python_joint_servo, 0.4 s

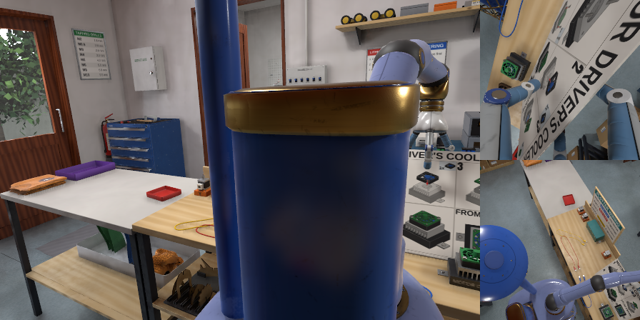R joints 5 50 -13 52 7 88 -14, 613 -108 230, -17 -1 -99, 99 -1 -17, 70, tips 0 -43 147, 37 21 147, -37 21 146. Torso joints 579. Base. Camera -402 -69 485, 84 49 -24, 49 -87 -6
arm.servo_j([0.080, 0.877, -0.221, 0.909, 0.124, 1.534, -0.244])
arm.gripper.move(0.070)
arm.move_thumb(0.000, -0.043, 0.147)
arm.move_index(0.037, 0.021, 0.147)
arm.move_middle(-0.037, 0.021, 0.146)
torso.move(0.579)
base.move(0.000, 0.000, 0.000)

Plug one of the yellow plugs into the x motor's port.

arm.servo_j([0.102, 0.932, -0.215, 0.665, 0.127, 1.721, -0.229])
arm.move_index(0.037, 0.022, 0.147)
